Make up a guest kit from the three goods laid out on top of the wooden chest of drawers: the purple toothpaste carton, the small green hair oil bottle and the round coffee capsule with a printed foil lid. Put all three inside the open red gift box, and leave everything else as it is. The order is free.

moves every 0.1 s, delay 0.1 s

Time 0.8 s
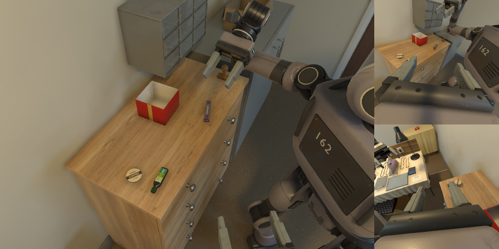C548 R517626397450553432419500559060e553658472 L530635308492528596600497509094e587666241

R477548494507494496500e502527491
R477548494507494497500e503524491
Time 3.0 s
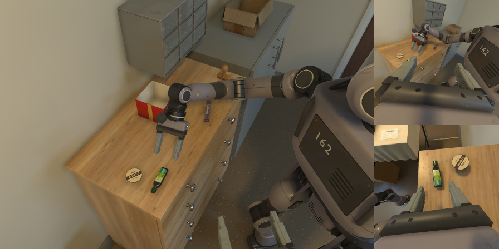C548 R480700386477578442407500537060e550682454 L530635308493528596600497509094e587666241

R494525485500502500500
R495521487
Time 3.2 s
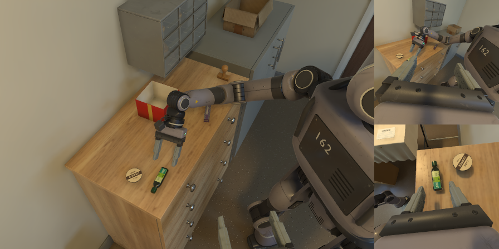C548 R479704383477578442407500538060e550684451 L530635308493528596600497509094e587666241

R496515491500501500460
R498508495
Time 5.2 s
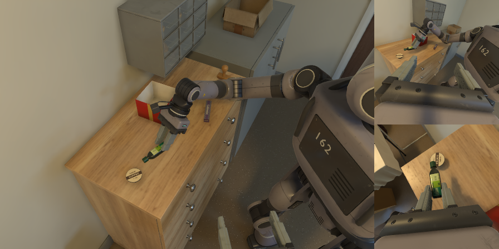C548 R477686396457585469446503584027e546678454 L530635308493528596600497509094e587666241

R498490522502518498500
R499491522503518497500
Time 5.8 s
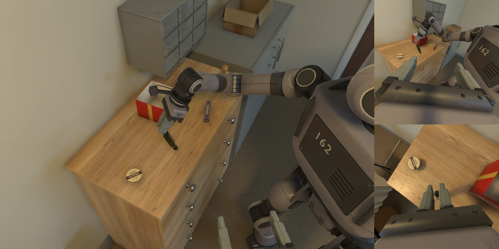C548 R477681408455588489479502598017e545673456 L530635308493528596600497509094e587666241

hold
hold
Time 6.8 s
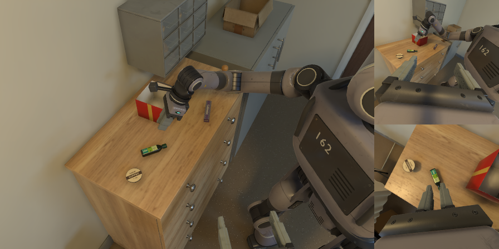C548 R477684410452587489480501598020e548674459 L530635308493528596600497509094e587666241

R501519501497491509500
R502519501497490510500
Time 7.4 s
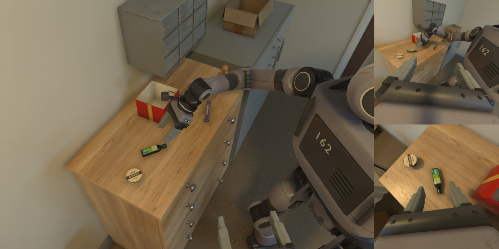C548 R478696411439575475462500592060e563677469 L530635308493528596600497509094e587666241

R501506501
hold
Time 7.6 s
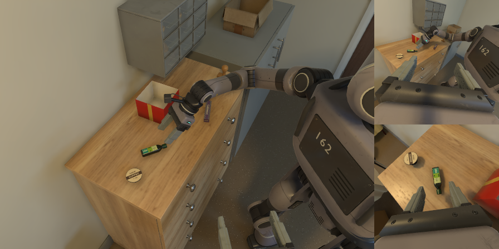C548 R478697411439574474461500592060e564677470 L530635308493528596600497509094e587666241

R500501500
hold
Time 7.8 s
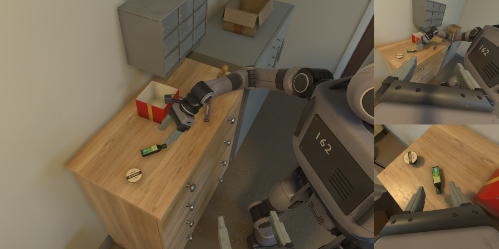C548 R478697411439575474461500592060e565677470 L530635308493528596600497509094e587666241

hold
R493510497
R485519494
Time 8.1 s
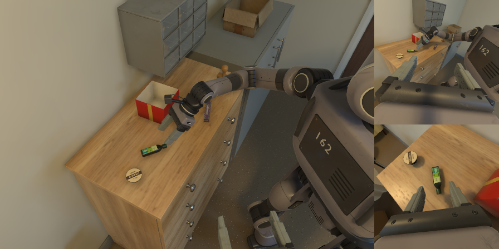C548 R477699410439575474461500592060e564678469 L530635308492528596600497509094e587666241

R481524493
R482523493500501501500
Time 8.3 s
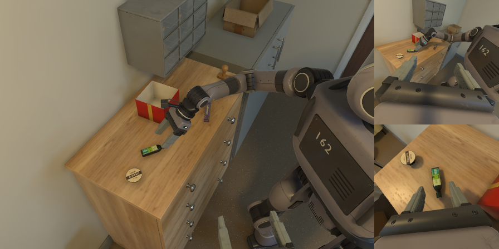C548 R472705409439575474461500592060e562681466 L530635308492528596600497509094e587666241

R485519494
R489514495500500500460
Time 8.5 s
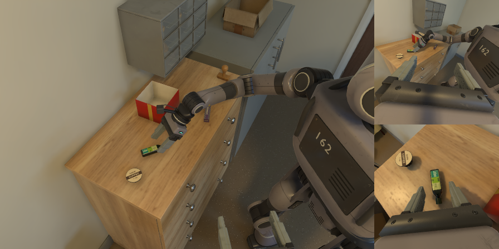C548 R469709407438574474462500592060e561684462 L530635308492528596600497509094e587666241

R494508498
R498503499
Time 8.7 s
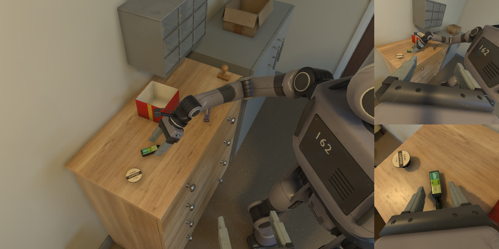C548 R468710407439575474462500592060e560684461 L530635308492528596600497509094e587666241

hold
R500500500
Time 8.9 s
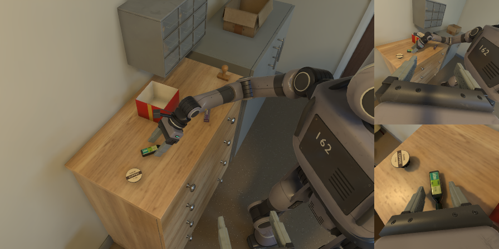C548 R468710407438574474462500592027e560684461 L530635308492528596600497509094e587666241

hold
hold
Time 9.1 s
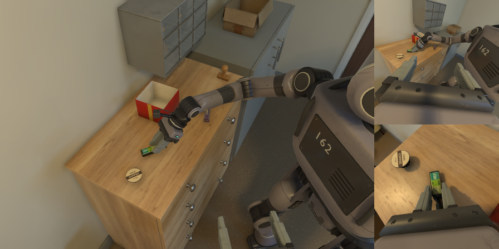C548 R468710407438574474462500592027e560684461 L530635308493528596600497509094e587666241

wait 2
R500490501501501500490
R500479503501503499500
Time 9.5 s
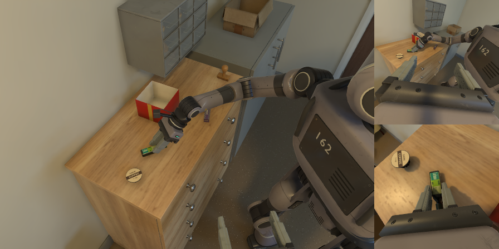C548 R468710407439575474462500592027e560684461 L530635308493528596600497509094e587666241

R500472509501507497500
R501472514502512494500
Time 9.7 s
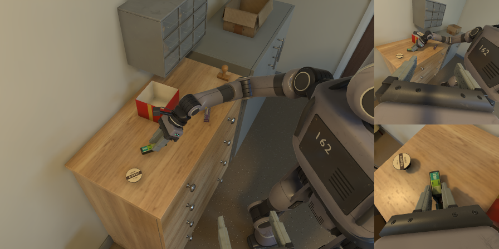C548 R468705408439575477465500594027e558682461 L530635308493528596600497509094e587666241

R501475515503515492500
R502479514504515492500
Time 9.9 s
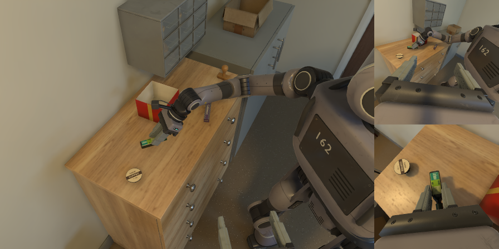C548 R468699411440579484474500597027e554680460 L530635308493528596600497509094e587666241

R502482515504516492500
R503481516504516492500
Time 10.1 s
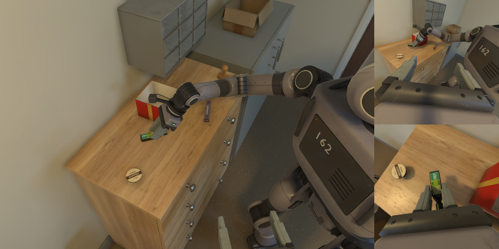C548 R469695414444583493485499599027e551678459 L530635308493528596600497509094e587666241

R503482515503516492500
R504483516503516492500e484482497
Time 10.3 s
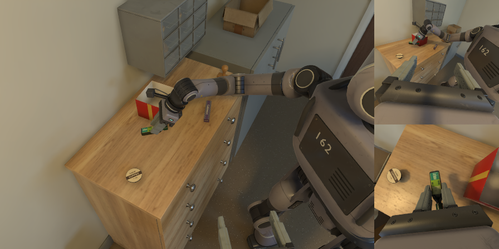C548 R470690418450587503500497600027e547676457 L530635308493528596600497509094e587666241

R504483518504516492500e485477501
R504483519504516492500e487476501
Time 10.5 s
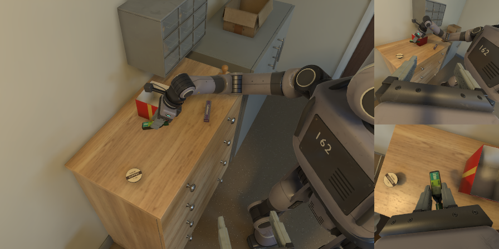C548 R471687421455589509509494599027e544671457 L530635308492528596600497509094e587666241

R505485518503516492500e488478499
R505486520503516492500e490479500
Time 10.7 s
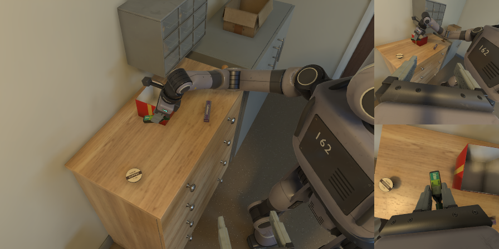C548 R472683425462591516520491598027e541666457 L530635308493528596600497509094e587666241

R505487521503515492500e491479501
R505487521503515492500e493473505
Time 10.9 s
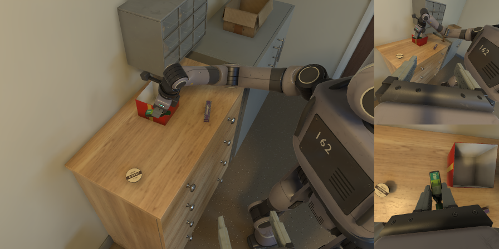C548 R473680429470593522530488594027e539661457 L530635308493528596600497509094e587666241

R506489522504516492500e495466508
R506491523504516492500e498465509
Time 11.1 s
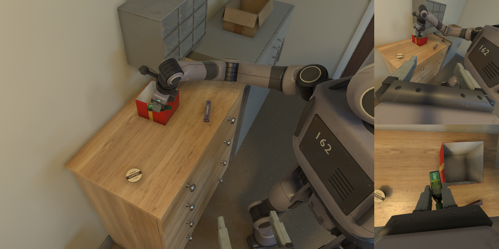C548 R474677435481594529542482589027e538654459 L530635308493528596600497509094e587666241

R506493524503516492500e499468507
R506495526503515492500e499471505
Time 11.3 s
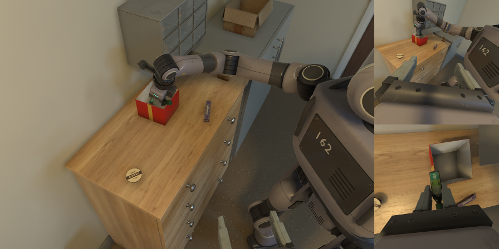C548 R476676438488594532549478584027e538647460 L530635308493528596600497509094e587666241

R506497528502512494500e504478508
R506499528502509496500e505486508
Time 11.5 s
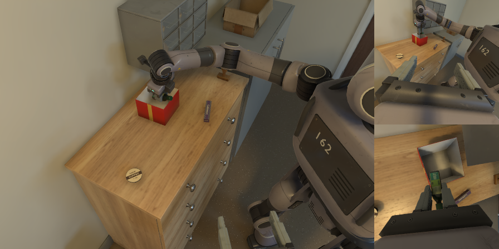C548 R477675446498594535558473577027e538642462 L530635308493528596600496509094e587666241

R504500519501505497500e504494505
R501500509501502499500e501496502
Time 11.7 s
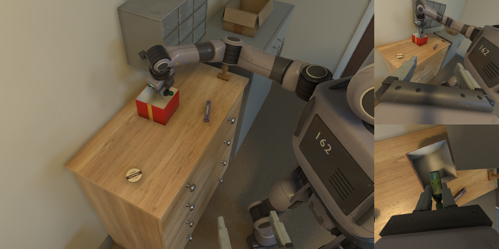C548 R478675450502594535560471574027e539641463 L530635308493528596600497509094e587666241

hold
hold
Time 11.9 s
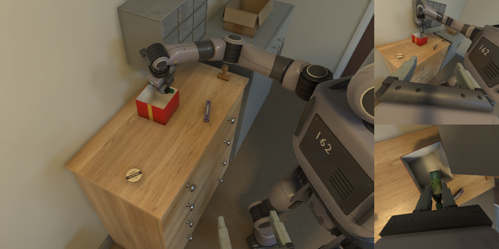C548 R478675451502593536561470574027e540640463 L530635308493528596600497509094e587666241

R500500500
hold
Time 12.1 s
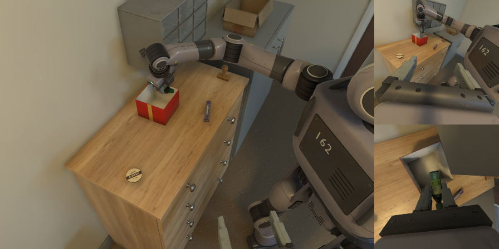C548 R478675451502593536561470574027e540640463 L530635308493528596600497509094e587666241

R499502501
R496511504
R492522508
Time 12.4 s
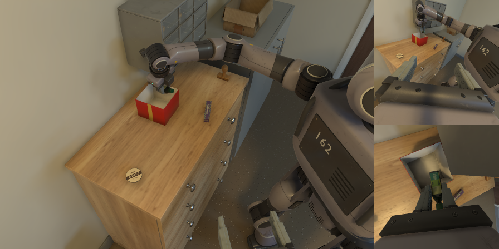C548 R478676451502593536561471574027e540641463 L530635308493528596600497509094e587666241

R488531511500499499500
R486535512
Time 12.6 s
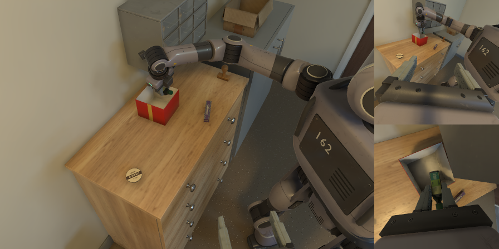C548 R475683454503593536560470574027e539643462 L530635308492528596600497509094e587666241

R486535512
R486533511500499500500
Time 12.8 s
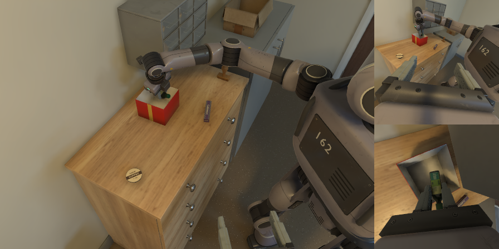C548 R472691456503593536560470574027e538645461 L530635308492528596600497509094e587666241

R488528509
R490523508
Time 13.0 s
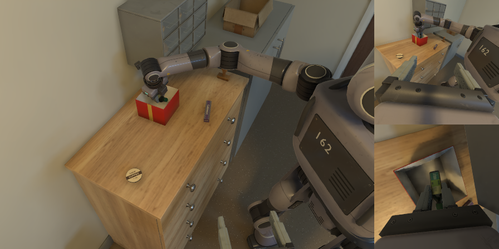C548 R469698459503593535559470574027e537647459 L530635308492528596600497509094e587666241

R493517506
R495512504500500500510
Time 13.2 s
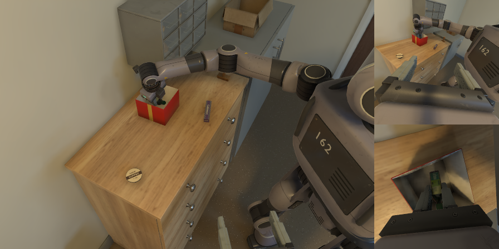C548 R468702460503593535560470575027e536648457 L530635308492528596600497509094e587666241

R497507502500500500508
R498503501
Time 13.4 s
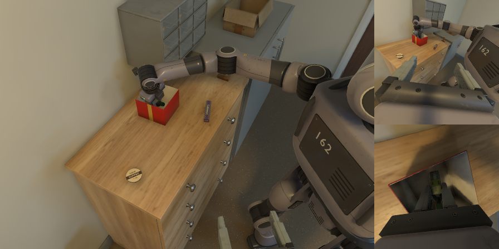C548 R467703460503593535560470575027e536649456 L530635308492528596600497509094e587666241

hold
R500500500
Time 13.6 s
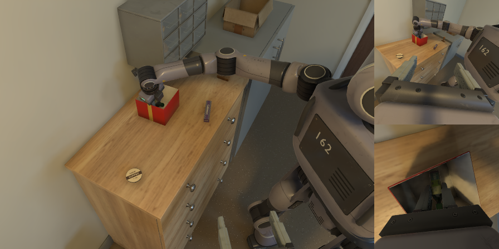C548 R467704461503593535560470574027e535649456 L530635308492528596600497509094e587666241

hold
hold
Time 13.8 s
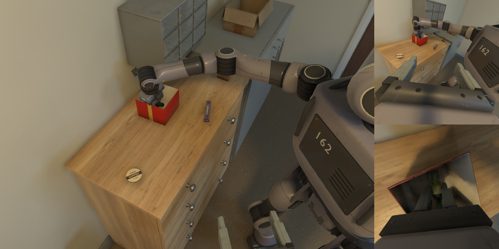C548 R467704461503593535560470575030e535649456 L530635308492528596600497509094e587666241

hold
hold
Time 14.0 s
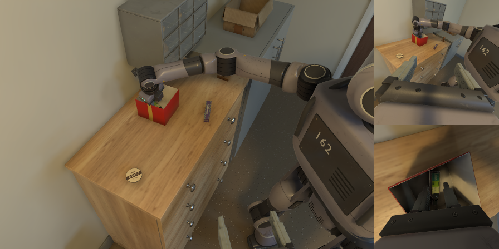C548 R467704461503593535560470575035e535649456 L530635308493528596600497509094e587666241

R502499502501500500511
R503498503
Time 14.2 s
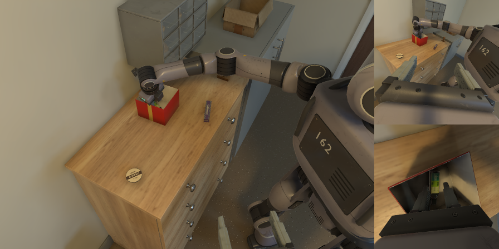C548 R467703461503593536559470574035e536649457 L530635308493528596600497509094e587666241

R502499503501500499500
hold
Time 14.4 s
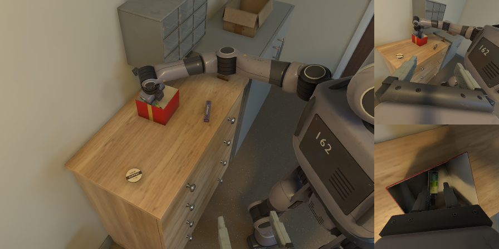C548 R467703462503593537559469574037e536649457 L530635308493528596600497509094e587666241

hold
hold
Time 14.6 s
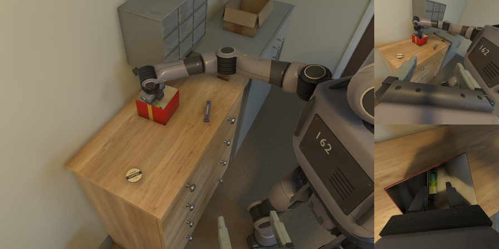C548 R467703462504593537559468574046e536649457 L530635308493528596600497509094e587666241

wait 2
R505488495
R512476490500501501509
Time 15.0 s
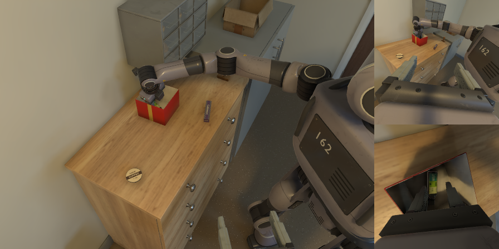C548 R468703461504593537559468574046e536648458 L530635308493528596600497509094e587666241

R518466486501504502500
R521464484502508503500
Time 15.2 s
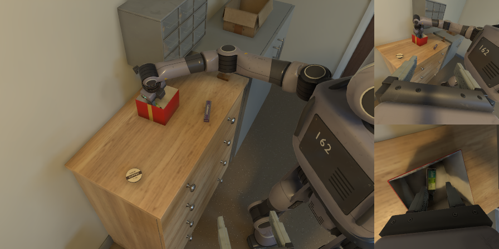C548 R471696459503593537560469573046e538646461 L530635308493528596600497509094e587666241

R521469483503512505500
R520476485504515507500
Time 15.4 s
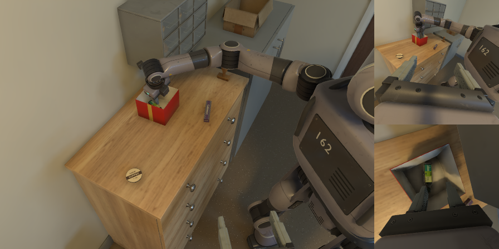C548 R475688455503592539566469569055e540644463 L530635308493528596600497509094e587666241

R521482487505516508500
R523486488505516508500e505491507
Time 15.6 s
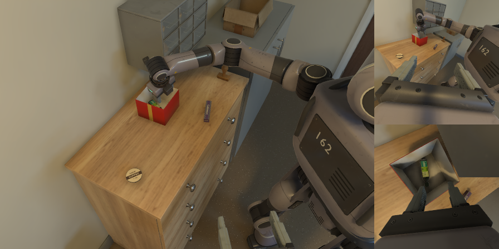C548 R481683451502591542577472557055e541644464 L530635308493528596600497509094e587666241

R525492488505516508500e506487508
R527497490505516507500e507486509
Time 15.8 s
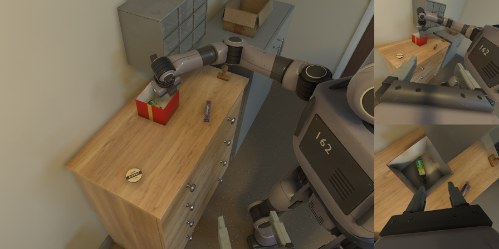C548 R486681449501589546585475547055e543641466 L530635308493528596600497509094e587666241

R529504491504516507500e507489508
R529508493504517507500e507492507 Le501499499
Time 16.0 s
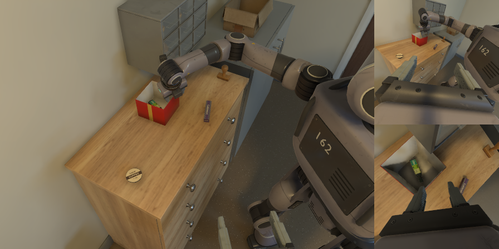C548 R490681447502588548589477538055e544639468 L530635308493528596600497509094e587666241

R528511494505516507500e506495505
R527512494505516508500e504496504 Le500500499
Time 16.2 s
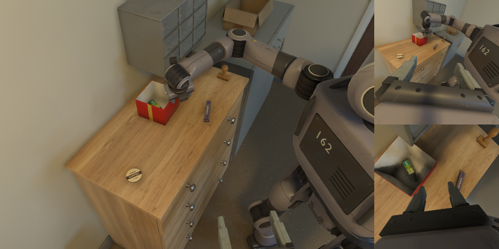C548 R498684445503585552596482523055e546637469 L530635308493528596600496509094e587666240

R527513493505516508500e503495502
R527514494504516508500e501498500
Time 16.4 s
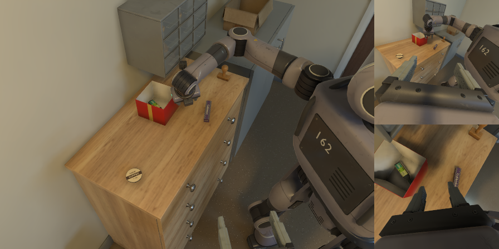C548 R502686444504584554598486514055e546636470 L530635308493528596600497509094e587666240

R526514494504516507500e501500501
R527516494504516507500e501501501
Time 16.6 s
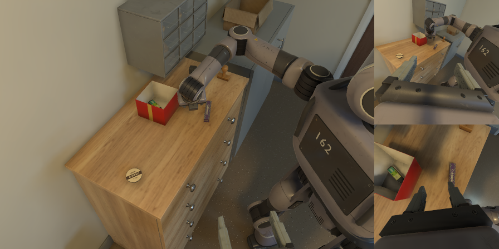C548 R509689443506582557600493499055e547636470 L530635308493528596600496509094e587666240

R527518494504513506500
R525518495503509504500
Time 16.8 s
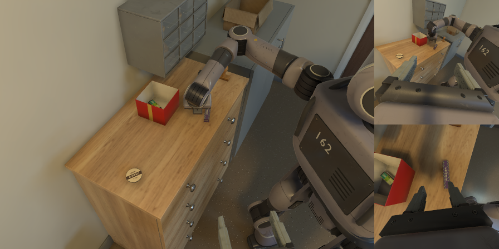C548 R515693441508580559599498489055e547637470 L530635308493528596600497509094e587666240

R517513498
R507507500500502501500
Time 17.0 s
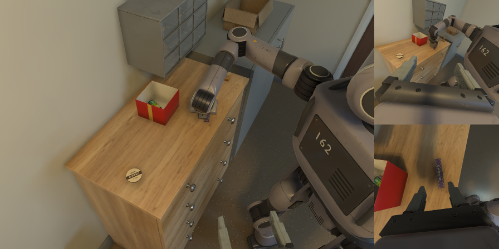C548 R519696441509580560599500486055e547638471 L530635308493528596600497509094e587666240

hold
R500501500
